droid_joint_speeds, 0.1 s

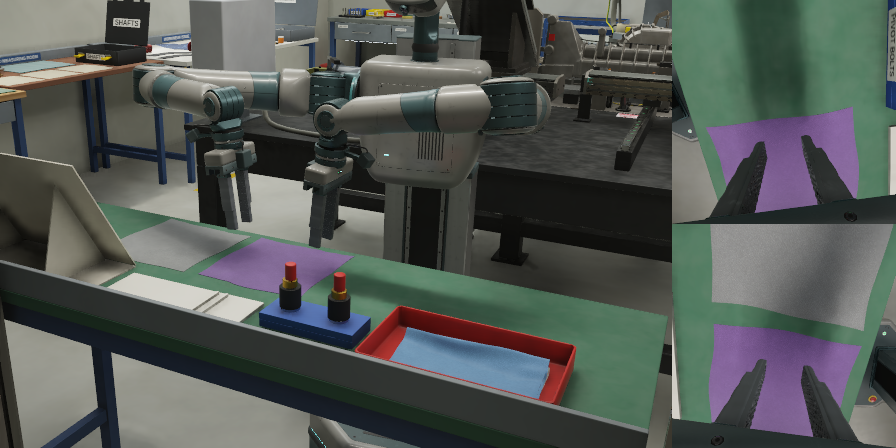R joints 99 71 -95 134 -83 84 -19, 430 -323 90, 2 12 -99, -99 14 0, 46. L joints 102 5 -98 108 -82 73 3, 461 -118 89, -1 -11 -99, 99 -14 0, 45. Torso joints 623. Base. Camera 1837 370 645, -89 -30 -34, -32 95 1

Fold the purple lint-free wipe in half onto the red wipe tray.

[-0.17, 0.03, -0.07, 0.00, -0.20, -0.13, -0.04, 0.64, -0.11, -0.04, -0.09, -0.01, -0.14, -0.07, 0.04, 0.64, 0.000, 0.000, 0.000, 0.00]
